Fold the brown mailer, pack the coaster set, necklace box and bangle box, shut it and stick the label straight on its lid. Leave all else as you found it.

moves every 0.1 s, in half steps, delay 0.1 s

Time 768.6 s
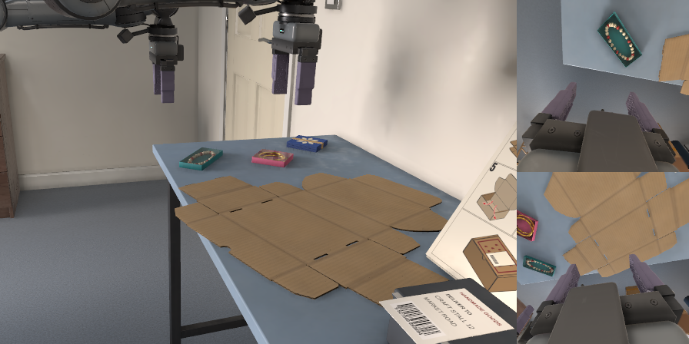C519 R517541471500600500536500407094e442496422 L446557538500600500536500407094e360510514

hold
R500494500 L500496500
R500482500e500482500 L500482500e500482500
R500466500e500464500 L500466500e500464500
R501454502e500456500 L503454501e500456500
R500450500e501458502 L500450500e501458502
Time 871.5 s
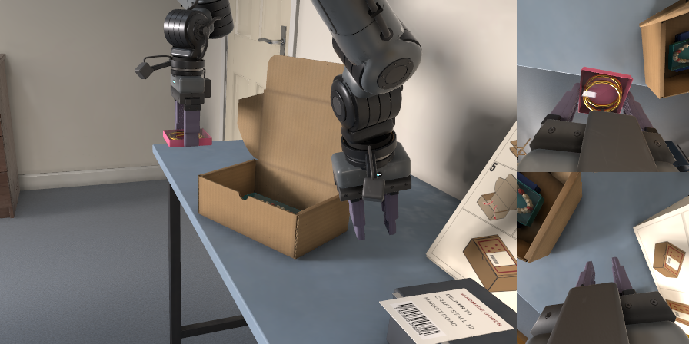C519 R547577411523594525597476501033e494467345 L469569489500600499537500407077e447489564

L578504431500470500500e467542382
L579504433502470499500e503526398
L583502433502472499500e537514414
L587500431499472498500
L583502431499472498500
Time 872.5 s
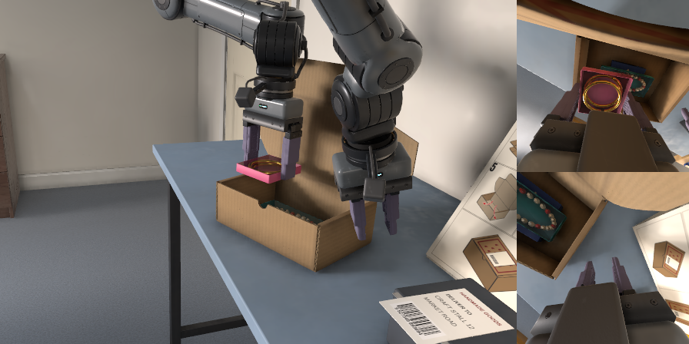C519 R548577411523594525597476501033e494467345 L509570452499600500574501432077e460498518

hold
hold
hold
L513516489
L528532478
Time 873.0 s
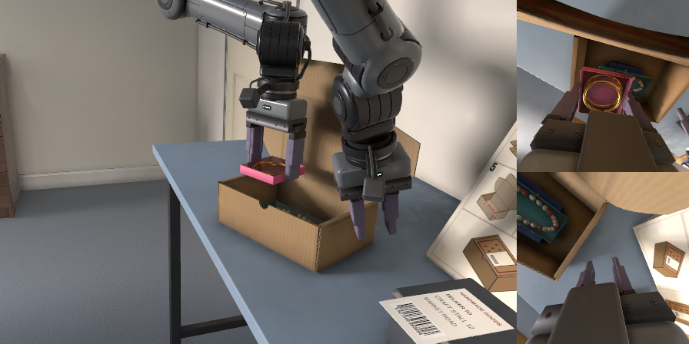C519 R547577411523594525597476501033e494467345 L510570452500600500574500433077e461498518

L531540475
L525544475e549482477
L519548477e547482471
L523540476
L523528487
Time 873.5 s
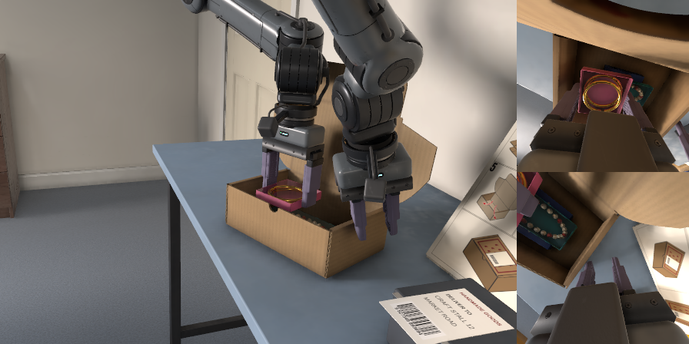C519 R547577411523594525597476501033e494467345 L518581445499600500574501432077e474493511

L509524496499500498517
L498516501
hold
hold
hold
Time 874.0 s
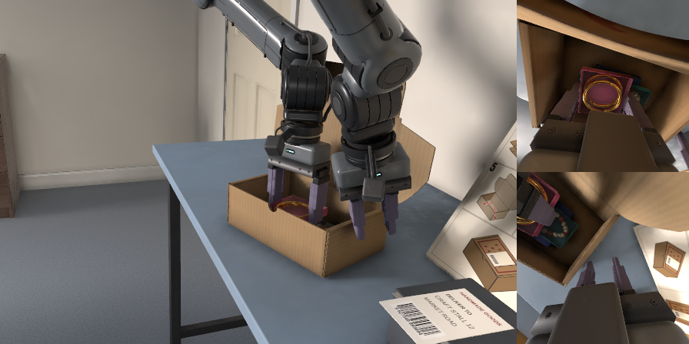C519 R547577411523594525597476501033e494467345 L521586444500600500574500432077e478491508

L500500500
hold
hold
R474482478 L491466493
R448462454 L481434490
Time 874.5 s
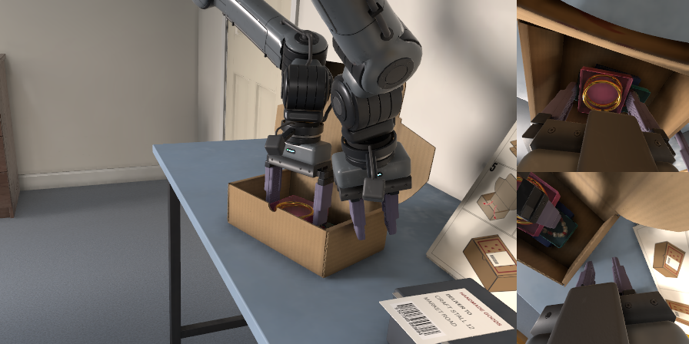C519 R547577411523594525597476501033e494467345 L521585444500600500574500432094e478490508

R435456439 L467428493
R442462450 L460436507501502502500e451520513
R466476473 L449456529501516502500
R488492492 L441476540502530499500
L434492552502536499500
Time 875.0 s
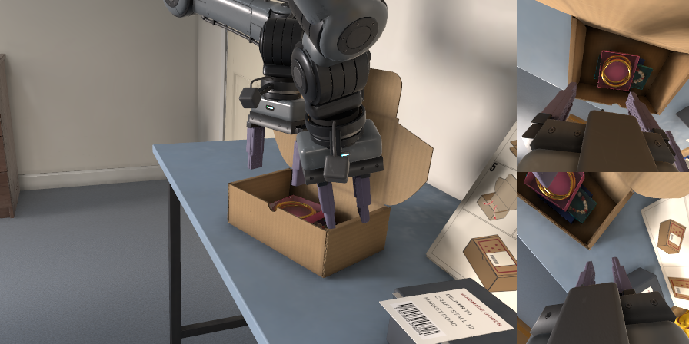C519 R534567399523594525597476501033e484456331 L510569446500600499568499427094e466496513

L434496552501538502500
L434498550501538502500
L438498546500536500500
L460500531501522502500e464504523
Le481502501
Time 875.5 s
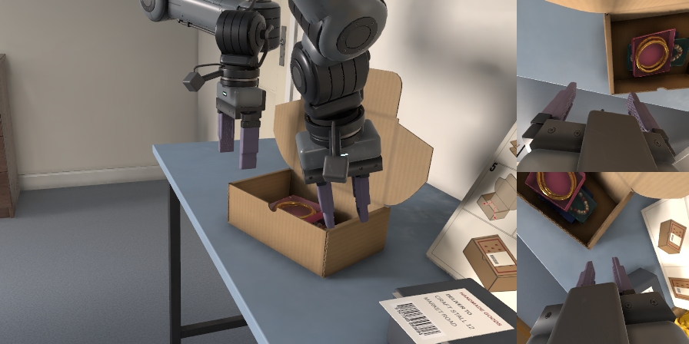C519 R534567399523594525597476501033e484456331 L493567459500600499539499408094e451499525

hold
hold
L498500501
R500492500e502490499 L498490501e500492500
R500474500e502474499 L499474498e501476502
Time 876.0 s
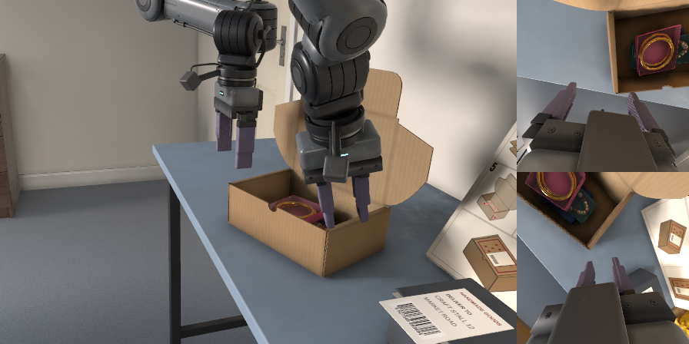C519 R534567399523594525597476501033e484456331 L492567460499600500539500408094e449500525

R502458499e500460500 L501460497e497462499
R502452499e499454498 L502450499e493458494
R500450500e499454498 L500448500e490458491
R501450502e499454498 L500450500e493458494
R498460501e500458500 L501460502e504458505
